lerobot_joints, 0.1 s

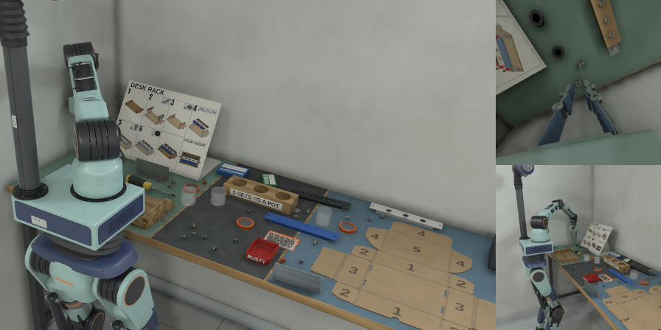R joints -47 65 -9 56 11 58 -40, 520 459 54, 1 5 -100, -97 22 0, 24. Torso joints 425. Base. Camera -980 -825 962, 83 32 -45, 40 -91 9
{"j1.pos": -46.6, "j2.pos": 65.2, "j3.pos": -8.8, "j4.pos": 55.6, "j5.pos": 11.2, "j6.pos": 57.6, "j7.pos": -40.0, "grip.pos": 17, "t1.pos": 425.5, "forward.pos": 0.0, "left.pos": 0.0, "turn_left.pos": 0.0}

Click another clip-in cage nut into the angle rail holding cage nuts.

{"j1.pos": -46.3, "j2.pos": 65.8, "j3.pos": -8.4, "j4.pos": 56.4, "j5.pos": 11.5, "j6.pos": 55.7, "j7.pos": -40.2, "grip.pos": 17, "t1.pos": 425.5, "forward.pos": 0.3, "left.pos": 0.1, "turn_left.pos": 0.0}
